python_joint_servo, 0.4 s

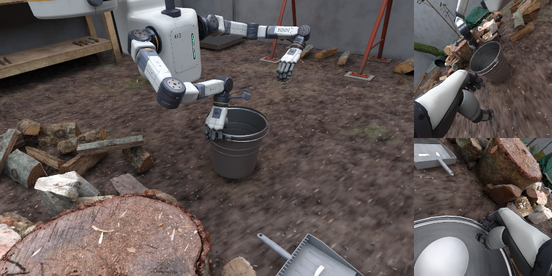R joints 65 18 -101 106 55 -106 166, 336 -55 241, -5 18 -98, 29 -94 -18, 0, tips 18 41 124, 22 54 121, 2 54 116, -13 48 115, -29 82 109. L joints 26 73 -19 64 114 -103 -104, 336 420 359, -1 -11 -99, 0 99 -11, 60, tips 14 -9 124, 21 -84 125, 4 -85 126, -12 -85 122, -28 -87 109. Torso joints 20. Camera 955 -737 849, -60 58 -55, 72 69 -7
right.servo_j([1.137, 0.316, -1.757, 1.854, 0.963, -1.843, 2.889])
right.gripper.move(0.000)
right.move_thumb(0.018, 0.041, 0.124)
right.move_index(0.022, 0.054, 0.121)
right.move_middle(0.002, 0.054, 0.116)
right.move_ring(-0.013, 0.048, 0.115)
right.move_little(-0.029, 0.082, 0.109)
left.servo_j([0.446, 1.266, -0.335, 1.112, 1.991, -1.804, -1.820])
left.gripper.move(0.060)
left.move_thumb(0.014, -0.009, 0.124)
left.move_index(0.021, -0.084, 0.125)
left.move_middle(0.004, -0.085, 0.126)
left.move_ring(-0.012, -0.085, 0.122)
left.move_little(-0.028, -0.087, 0.109)
torso.move(0.020)

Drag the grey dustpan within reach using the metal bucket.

right.servo_j([1.273, 0.310, -1.870, 1.871, 0.911, -1.925, 2.723])
right.move_thumb(0.022, 0.075, 0.105)
right.move_index(0.021, 0.045, 0.116)
right.move_middle(0.005, 0.044, 0.110)
right.move_ring(-0.011, 0.046, 0.115)
right.move_little(-0.027, 0.082, 0.109)
